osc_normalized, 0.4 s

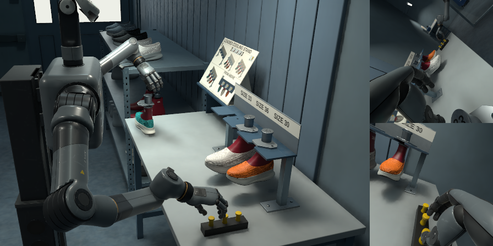R 474 -216 88, 31 23 -92, 95 -17 27, 34, tips 17 22 124, 26 72 125, 6 72 124, -15 72 121. L 361 609 264, 40 -8 -91, -31 93 -21, 62, tips 17 -8 124, 27 -86 125, 6 -86 125, -16 -86 121. Base. Camera 189 -1221 834, 17 91 -38, 98 -18 2

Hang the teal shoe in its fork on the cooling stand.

[0.000, 0.000, 0.000, 0.000, 0.000, 0.000, 0.29, 0.000, 0.000, 0.000, 0.000, 0.000, 0.000, 0.000, 0.000, 0.000, 0.000, 0.000, 0.000, -0.137, 0.190, -0.094, 0.160, -0.051, -0.165, -0.29, 0.000, 0.000, 0.000, 0.000, 0.000, 0.000, 0.000, 0.000, 0.000, 0.000, 0.000, 0.000, 0.000, 0.000, 0.000]
